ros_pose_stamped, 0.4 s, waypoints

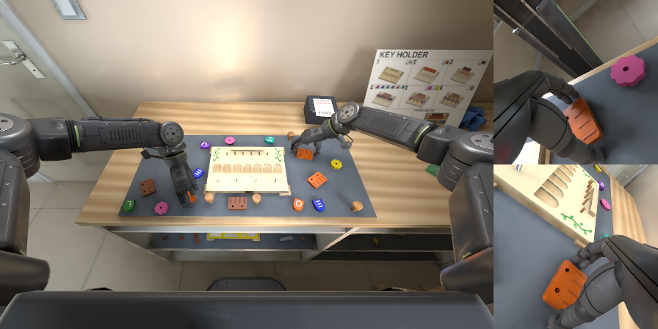R 577 -220 23, 0 0 -100, 21 98 0, 71, tips 13 -3 104, 20 81 106, 5 81 105, -9 34 56, -18 33 50. L 402 198 21, 0 0 -100, 94 35 0, 71, tips 13 3 104, 20 -81 106, 5 -81 105, -8 -34 56, -18 -33 50. Base. Head 0 54. Camera 128 0 565, 59 0 -81, 0 -100 0
right_pose: {position: {x: 0.5773, y: -0.2202, z: 0.0227}, orientation: {x: -0.106, y: -0.994, z: 0.001, w: 0.001}}
right_gripper: {position: 0.0711}
right_thumb: {thumb_x: 0.0127, thumb_y: -0.0025, thumb_z: 0.1045}
right_index: {index_x: 0.0197, index_y: 0.0813, index_z: 0.1056}
right_middle: {middle_x: 0.0054, middle_y: 0.0811, middle_z: 0.1053}
right_ring: {ring_x: -0.0085, ring_y: 0.0342, ring_z: 0.0557}
right_little: {little_x: -0.0183, little_y: 0.0333, little_z: 0.0504}
left_pose: {position: {x: 0.4017, y: 0.1977, z: 0.0214}, orientation: {x: 0.569, y: 0.822, z: -0.002, w: 0.001}}
left_gripper: {position: 0.0708}
left_thumb: {thumb_x: 0.0127, thumb_y: 0.0025, thumb_z: 0.1045}
left_index: {index_x: 0.0197, index_y: -0.0809, index_z: 0.1056}
left_middle: {middle_x: 0.0055, middle_y: -0.0809, middle_z: 0.1054}
left_ring: {ring_x: -0.0083, ring_y: -0.0339, ring_z: 0.0555}
left_little: {little_x: -0.0179, little_y: -0.0328, little_z: 0.0503}
base: {forward: 0.0000, left: 0.0000, turn_left: 0.000}
head: {pan: 0.001, tilt: 0.941}

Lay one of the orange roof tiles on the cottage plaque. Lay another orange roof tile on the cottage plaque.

right_pose: {position: {x: 0.5755, y: -0.2204, z: 0.0218}, orientation: {x: -0.106, y: -0.994, z: 0.001, w: 0.001}}
right_gripper: {position: 0.0465}
right_thumb: {thumb_x: 0.0128, thumb_y: 0.0110, thumb_z: 0.1046}
right_index: {index_x: 0.0196, index_y: 0.0691, index_z: 0.1057}
right_middle: {middle_x: 0.0054, middle_y: 0.0676, middle_z: 0.1053}
right_ring: {ring_x: -0.0086, ring_y: 0.0344, ring_z: 0.0558}
right_little: {little_x: -0.0181, little_y: 0.0333, little_z: 0.0505}
left_pose: {position: {x: 0.4018, y: 0.1966, z: 0.0218}, orientation: {x: 0.569, y: 0.822, z: -0.002, w: 0.001}}
left_gripper: {position: 0.0462}
left_thumb: {thumb_x: 0.0128, thumb_y: -0.0110, thumb_z: 0.1046}
left_index: {index_x: 0.0196, index_y: -0.0683, index_z: 0.1056}
left_middle: {middle_x: 0.0054, middle_y: -0.0679, middle_z: 0.1054}
left_ring: {ring_x: -0.0076, ring_y: -0.0340, ring_z: 0.0555}
left_little: {little_x: -0.0173, little_y: -0.0328, little_z: 0.0504}
base: {forward: 0.0000, left: 0.0001, turn_left: 0.000}
